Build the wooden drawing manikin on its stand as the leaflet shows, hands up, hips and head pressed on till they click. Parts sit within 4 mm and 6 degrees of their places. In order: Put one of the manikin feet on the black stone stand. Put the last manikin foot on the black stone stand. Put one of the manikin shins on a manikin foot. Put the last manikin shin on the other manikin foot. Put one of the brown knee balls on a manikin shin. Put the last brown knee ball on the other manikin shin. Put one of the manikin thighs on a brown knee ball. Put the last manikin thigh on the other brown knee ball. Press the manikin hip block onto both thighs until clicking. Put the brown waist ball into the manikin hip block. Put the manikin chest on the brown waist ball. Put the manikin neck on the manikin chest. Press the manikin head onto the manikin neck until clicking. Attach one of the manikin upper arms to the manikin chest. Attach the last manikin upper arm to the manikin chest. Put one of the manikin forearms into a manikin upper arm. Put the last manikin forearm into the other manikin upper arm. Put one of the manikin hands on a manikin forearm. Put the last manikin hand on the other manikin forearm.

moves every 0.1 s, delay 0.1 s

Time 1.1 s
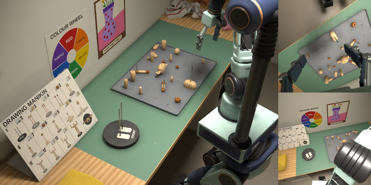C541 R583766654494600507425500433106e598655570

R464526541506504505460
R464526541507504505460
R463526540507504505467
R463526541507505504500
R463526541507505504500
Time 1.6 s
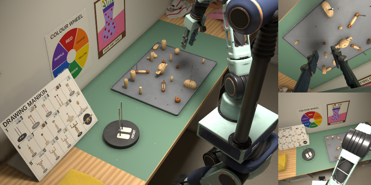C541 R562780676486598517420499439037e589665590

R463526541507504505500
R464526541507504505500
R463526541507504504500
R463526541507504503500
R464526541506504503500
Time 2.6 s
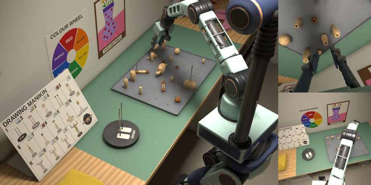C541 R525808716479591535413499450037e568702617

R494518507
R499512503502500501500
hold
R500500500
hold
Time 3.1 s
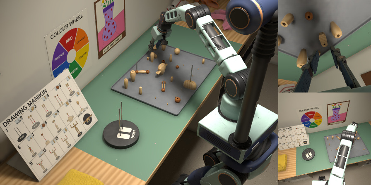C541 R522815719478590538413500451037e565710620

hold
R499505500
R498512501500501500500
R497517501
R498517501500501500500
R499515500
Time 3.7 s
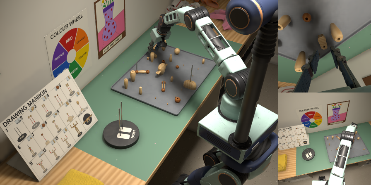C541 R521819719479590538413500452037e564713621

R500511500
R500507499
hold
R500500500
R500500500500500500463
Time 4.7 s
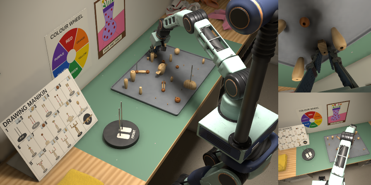C541 R521825719479590538412500452020e564717622

hold
hold
R500491500
R500480500
R499467497500498500500
R498460492499496500500
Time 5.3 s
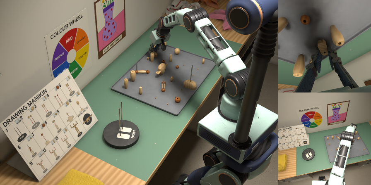C541 R521820719479590539412500452020e564714621

R495453482499495500500
R492451470500494500500
R488455458500493500500
R487462451499492499500
R485471446499491499500
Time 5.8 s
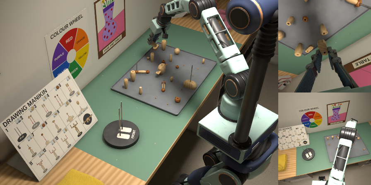C541 R518796706474589537417500444020e568691610

R484477442499490500500
R483483440499490500500
R483486438499489499500
R483489438499489499500
R483490438499489500500
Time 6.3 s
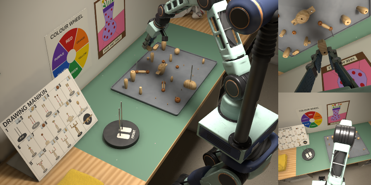C541 R510783674468589532429500430020e572671591

R483491438499488500500
R483491437499488500500
R483491438499489499500
R483490438499489499500
R483490438499489500500
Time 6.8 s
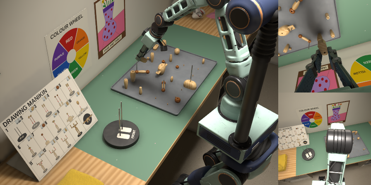C541 R502778640463589525445501416020e577660575

R483491438499488500500
R484491439499489500500
R484490438499489500500
R484490438499490500500
R483491438499491500500
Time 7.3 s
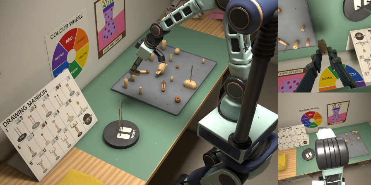C541 R494772606458589516464500407020e583655560

R483491439500491500500
R484490440500491500500
R485491443499493500500
R486493449499494500500
R489498457499495500500
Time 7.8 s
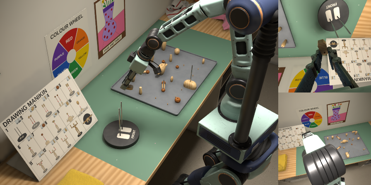C541 R486767573456589510479501402020e586653551

R491504467499496500500
R495511480
R498514492
R500509498500499501500
hold
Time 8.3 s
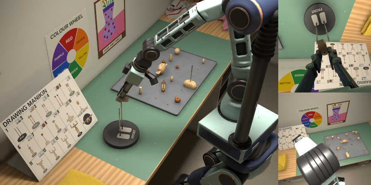C541 R483770558456590507484500401020e582654549

hold
R500500500
R499500499
R499500494500501500500
R500500489499502500500
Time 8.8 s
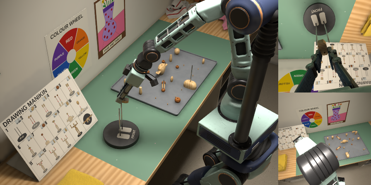C541 R482771557455589507485500401020e582654549

R500500488
R500500490500501500500
R500501495500501500500
hold
R500500500
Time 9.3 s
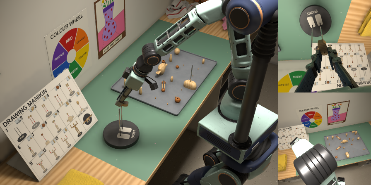C541 R482771552455589508483500402020e582654547

hold
hold
R500502500
R500505500
R500506500
R500506500
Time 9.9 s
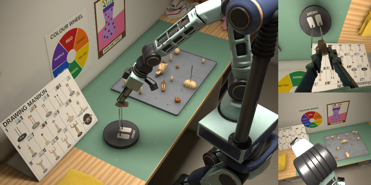C541 R482772552456589507482499402020e581654547

R500506499
R500506499
R500505500
R500505501
R500505500
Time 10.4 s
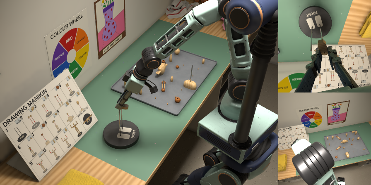C541 R482775552456589507483499402020e579655547

R500505500
R500506500
R500506500
hold
hold
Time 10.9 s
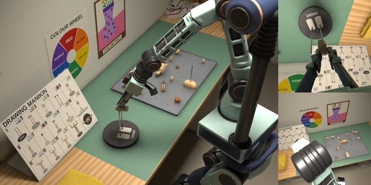C541 R482778552455589507483499402020e577655547

hold
R501508500
R501517500
R500526499
R501531500
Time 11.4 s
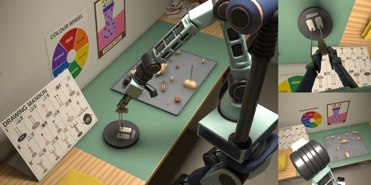C541 R482782552455589507483499402020e574656547

R501535500
R501536499
R501537499
R501536500
R501536499
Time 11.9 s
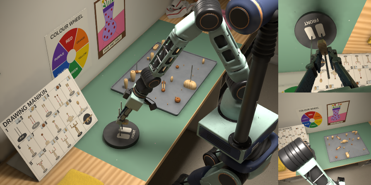C541 R482800552456589508482500402020e559663540

R501534499
R501530499500500499500
R501525499
R501518499
R501513500
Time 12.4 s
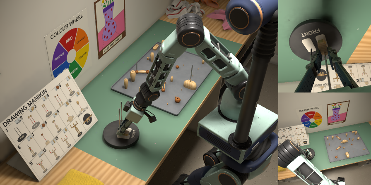C541 R482817552456589508482500402020e545674533

R501507499
hold
hold
R500500500
hold
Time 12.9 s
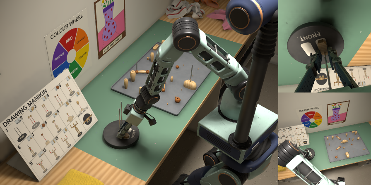C541 R482821552456589507482499402020e542677532

hold
hold
R500500500500500500510
R500500500500500500507
hold
hold
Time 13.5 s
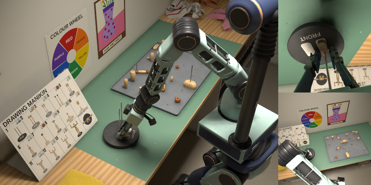C541 R482821552456589507482499402029e542677532

hold
hold
R508493498
R516485497
R521478500
R521477506
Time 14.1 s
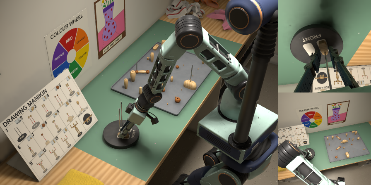C541 R485817551456589507482499402027e546673532

R517480522
R511485537
R504489547
R501491552
R500492550e512498546
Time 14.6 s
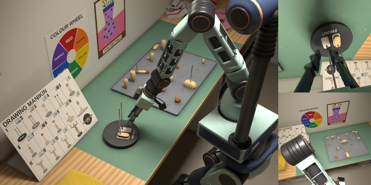C541 R493808566456589507482500402027e556665546

R500494543
R500494539
R500494537
R500495534
R500495532
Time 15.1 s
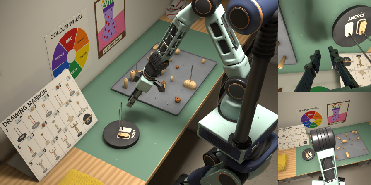C541 R492804590456589508482500402027e564665571

R500494534e529511547
R500493542
R500493548
R501492556
R500491558
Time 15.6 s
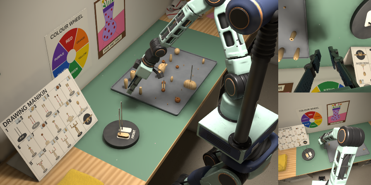C541 R492801611457590508482500402027e581672598

R500491557
R500492552
R500494545
R500495537
R500496529
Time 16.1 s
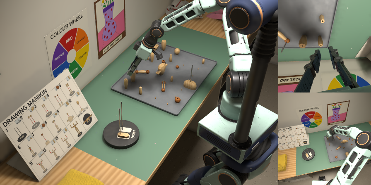C541 R492796640457590507483499402027e595687616

R500497522
R500498513
R500499505
hold
R500500500
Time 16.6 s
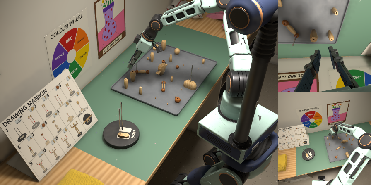C541 R492795650456590507482499402027e597692620

hold
B498500506
B494499520
B488498538
B484497552
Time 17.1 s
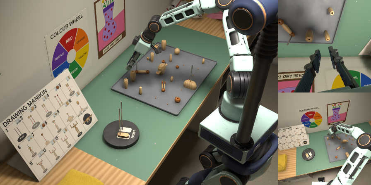C541 R489795644456590505486499401027e596692619

B482497558
B483497556
B486498545
B491499530
B497499512
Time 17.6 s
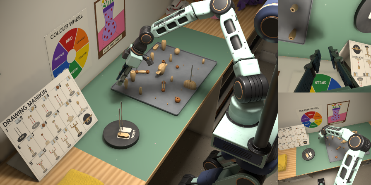C541 R478795614456590497506500400027e588692610

B500496501
B501490499
B500484500
B499478500
B499473500
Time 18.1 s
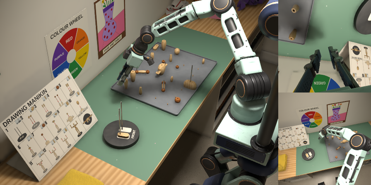C541 R480795617456590497507500400027e589692612

B499469500
B499467500
B498466500
B498467500
B499468500
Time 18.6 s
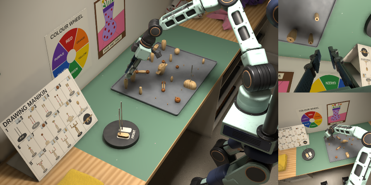C541 R490795632456590497507500400027e598692626

B499471500
B499475500
B500481500
B500487500
B500493500
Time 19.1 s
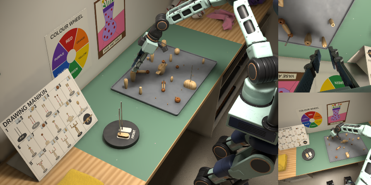C541 R497795644456590497507499400027e606692639

hold
hold
hold
hold
hold
R503501510500501500500
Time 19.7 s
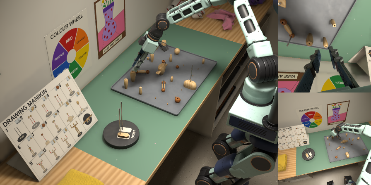C541 R497795645456590497507500400027e607692641

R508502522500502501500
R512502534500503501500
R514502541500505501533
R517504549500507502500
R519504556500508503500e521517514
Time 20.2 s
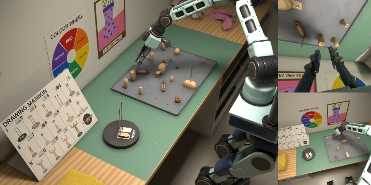C541 R502795658455589499502500400029e612695644

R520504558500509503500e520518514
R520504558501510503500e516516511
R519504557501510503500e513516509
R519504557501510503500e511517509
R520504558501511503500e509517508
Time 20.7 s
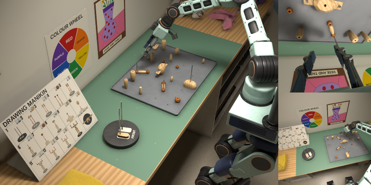C541 R512798689450587507485499401060e621705651

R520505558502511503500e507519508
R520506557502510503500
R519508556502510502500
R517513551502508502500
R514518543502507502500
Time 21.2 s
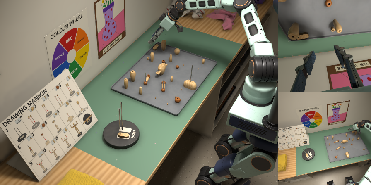C541 R522801721448584518466499406060e624717656

R511522532501506501500
R507524522501504501500
R503522512501503501500
R501517505
R499509501501501500500
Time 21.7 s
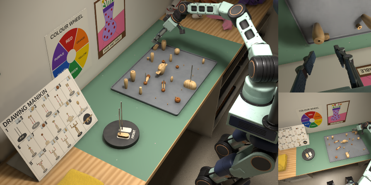C541 R528812737448582523458499409060e621731658

hold
hold
hold
R500508498
R500516498
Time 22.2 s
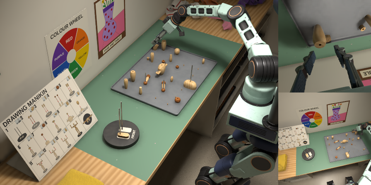C541 R527815737448582524457499409060e620732658

R499520498
R499518499
R500515499
R500510500
R500505500
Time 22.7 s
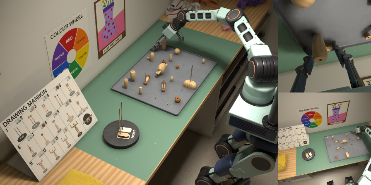C541 R527824737448582524458499409060e620737659

hold
hold
R500500500500499500460
R500500500500499500460
R500500500500500500460
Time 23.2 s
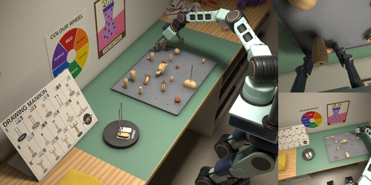C541 R527825737448582524458500409058e619738659

R499500499500500500460
R499500500500500500490
R500500500500500500490
R500500500500500500490
hold
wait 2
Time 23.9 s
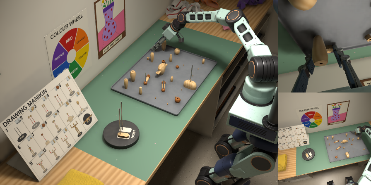C541 R527825737448582524458500409051e619738659

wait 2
R500492500e504498500
R500481499
R499470495500498500500
R497464488500494500500
R493463475500491499500
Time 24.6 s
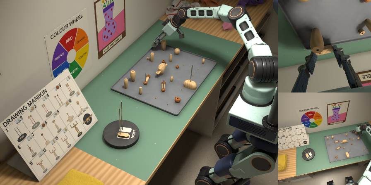C541 R527815735448582523460500408051e621733659

R490466461500489500500
R487473450499487500500
R485479443499485500500e515479496
R483484441499483500500
R485486442499482500500
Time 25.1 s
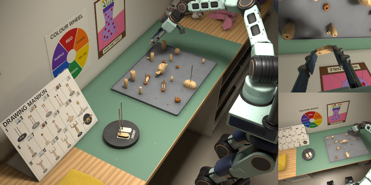C541 R521800710444582511482501402051e629717656

R484487440499481500500
R484486440499481500500
R484486440499480500500
R484486440499479500500e497501500
R484487440499479500500e494503501
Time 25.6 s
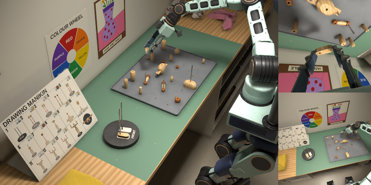C541 R513792678444583491518501402051e631710654

R484487441499479500500e490503501
R484486441499478500500
R485486441499478500500
R485486441499479500500
R485487441499479500500
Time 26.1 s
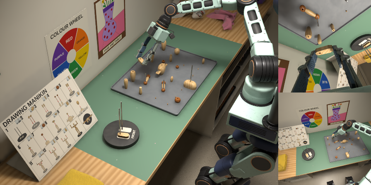C541 R505785645453583469555500417051e625710654

R484486441500479500500e473504498
R485486442500480500500
R485486442499481500500
R485486441499481500500
R485487441500482500500
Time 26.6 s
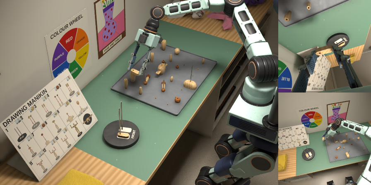C541 R498777612469583453583499444051e609710651

R485486441500483500500e463501486
R485486443499484501500e462504485
R486487444499485501500e463501482
R487488448499488500500e466499480
R488490453500490500500e468499479
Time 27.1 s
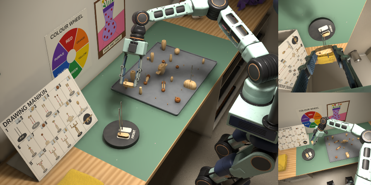C541 R490770580485582445596499472051e589710642

R490496462500493501500e475503484
R492503470500495501500e480504487
R495509482499496501500
R498512492
R500509499500499500500
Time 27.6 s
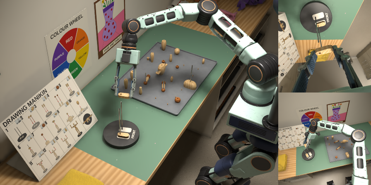C541 R486771564491582444599500483051e576712634

hold
hold
hold
R500501500
R500503500
R501505500
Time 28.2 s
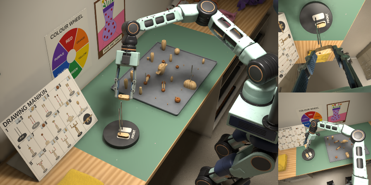C541 R486772564491582444599500484051e575713634

R501506500
R500505501500500499500
R500505501
R500506500
R501506500
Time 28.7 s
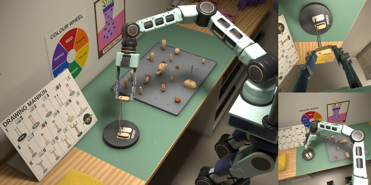C541 R486775564492582444599499484051e575714634

R500505500
R500505500
R500505500
R500500500
hold
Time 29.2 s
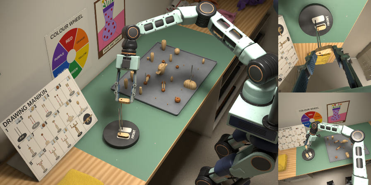C541 R487778564492582444599499484051e575715634

hold
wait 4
R500499500
R500498500
R499498499
hold
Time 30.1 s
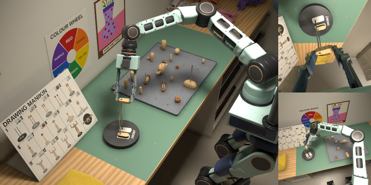C541 R487777564492582444599499484051e575715634

R500502499
R500504499
R500505500
R500505500
R501504500
